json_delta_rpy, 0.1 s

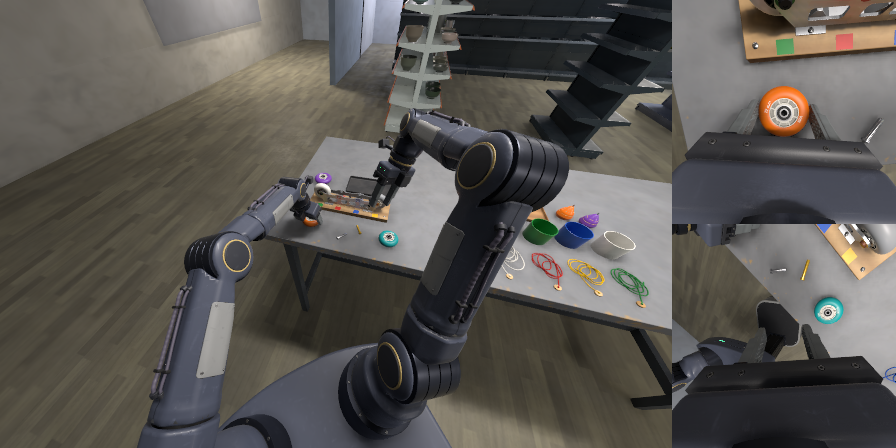R 440 -373 197, -5 36 -93, 10 -93 -36, 52. L 632 -209 18, 24 -29 -93, -78 -63 0, 71. Camera 45 -36 651, 61 -29 -74, -43 -90 0

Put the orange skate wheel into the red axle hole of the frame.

{"right": {"position": {"x": 3.7, "y": 8.8, "z": -1.3}, "rotation": {"roll": 1.6, "pitch": -0.2, "yaw": 0.5}}, "left": {"position": {"x": -0.3, "y": 0.3, "z": 7.0}, "rotation": {"roll": -0.1, "pitch": -0.3, "yaw": 0.0}, "grip": 0.50}}
